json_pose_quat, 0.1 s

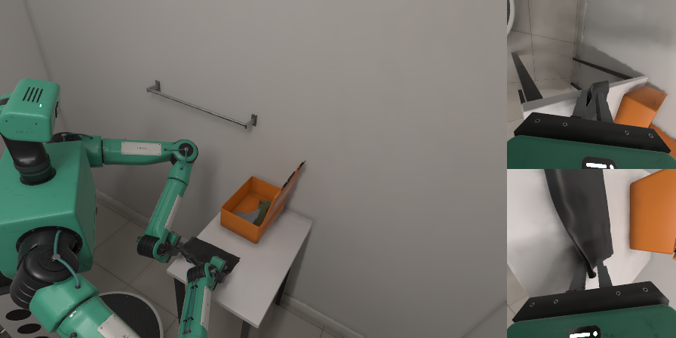R 544 -117 28, 51 44 -74, 56 48 68, 21. L 404 41 30, 51 43 -74, 57 47 67, 18. Base. Camera 319 -752 1063, 34 72 -61, 93 -35 10
{"right": {"position": [0.544, -0.117, 0.028], "rotation": [0.151, 0.389, 0.847, 0.329], "gripper": 0.021}, "left": {"position": [0.404, 0.041, 0.030], "rotation": [0.148, 0.396, 0.846, 0.326], "gripper": 0.018}, "base": [0.000, 0.000, 0.000]}

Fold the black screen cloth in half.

{"right": {"position": [0.533, -0.127, 0.036], "rotation": [0.152, 0.388, 0.847, 0.329]}, "left": {"position": [0.393, 0.032, 0.039]}}
